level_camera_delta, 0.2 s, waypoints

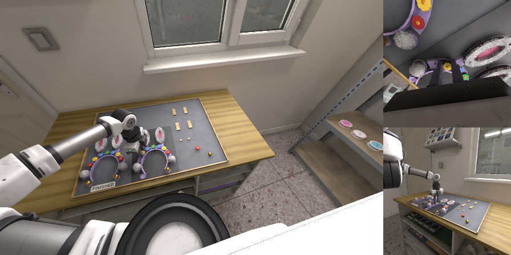R -238 565 337, 0 100 0, 4 0 100, 20. Base. Camera 597, 0 75 66, 100 0 0

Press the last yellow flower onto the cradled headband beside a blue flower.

R500509500500500500480 B500500500
